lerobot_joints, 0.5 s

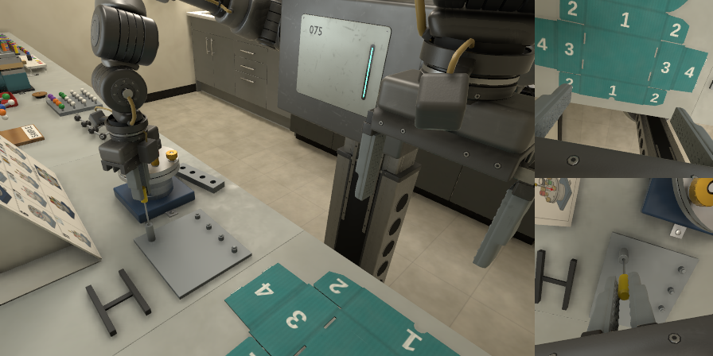R joints 114 14 -123 101 -59 17 54, 525 -132 135, 0 0 -100, -85 -53 0, 12. L joints -26 139 40 121 -67 37 157, 424 346 323, 0 0 -100, 0 -100 0, 110. Torso joints 752. Base. Camera 697 438 517, -56 -63 -53, -76 65 3
{"right_j1.pos": 113.7, "right_j2.pos": 13.7, "right_j3.pos": -123.2, "right_j4.pos": 101.0, "right_j5.pos": -58.9, "right_j6.pos": 17.4, "right_j7.pos": 53.6, "right_grip.pos": 11, "left_j1.pos": -26.1, "left_j2.pos": 139.2, "left_j3.pos": 40.3, "left_j4.pos": 120.6, "left_j5.pos": -67.2, "left_j6.pos": 37.4, "left_j7.pos": 156.8, "left_grip.pos": 100, "t1.pos": 752.2, "forward.pos": 0.0, "left.pos": 0.0, "turn_left.pos": 0.0}

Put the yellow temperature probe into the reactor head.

{"right_j1.pos": 126.1, "right_j2.pos": 21.4, "right_j3.pos": -122.1, "right_j4.pos": 108.4, "right_j5.pos": -62.7, "right_j6.pos": 26.4, "right_j7.pos": 34.6, "right_grip.pos": 9, "left_j1.pos": -26.1, "left_j2.pos": 139.3, "left_j3.pos": 40.3, "left_j4.pos": 120.6, "left_j5.pos": -67.1, "left_j6.pos": 37.4, "left_j7.pos": 156.9, "left_grip.pos": 100, "t1.pos": 752.1, "forward.pos": 0.0, "left.pos": 0.0, "turn_left.pos": 0.0}
